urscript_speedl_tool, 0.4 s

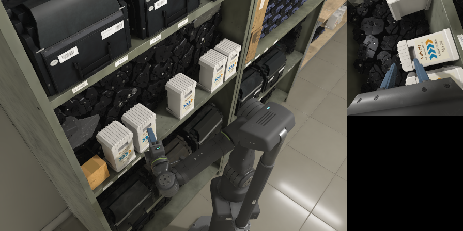R -89 977 738, -31 0 95, -1 100 0, 46. Camera 1141, 0 76 65, 100 0 0

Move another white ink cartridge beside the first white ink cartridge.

speedl(in_tool([0.000, -0.001, -0.091, 0.00, 0.00, 0.00]), a=5)
rq_move(147)
